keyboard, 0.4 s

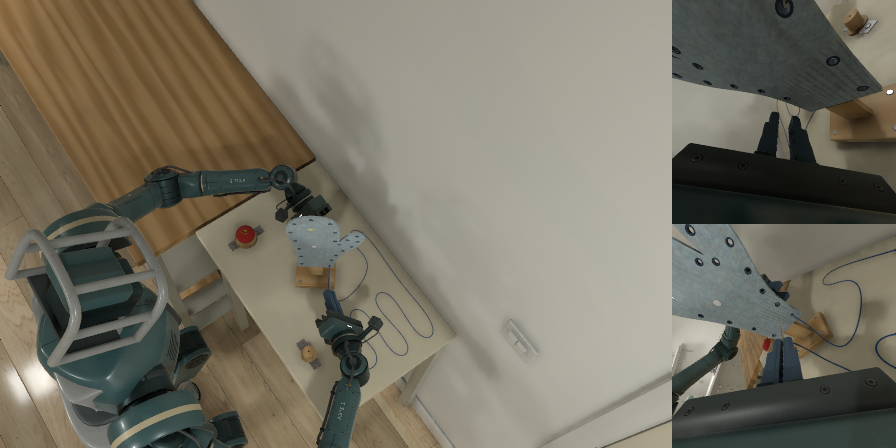R 36 1638 577, -26 29 92, 71 71 -2, 2. L 45 1638 706, 60 31 -74, -42 91 3, 15. Base. Camera 1754, 3 91 42, 100 -3 0

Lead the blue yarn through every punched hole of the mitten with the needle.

R> d1 r3 w21 x2 L> a5 r4 s10
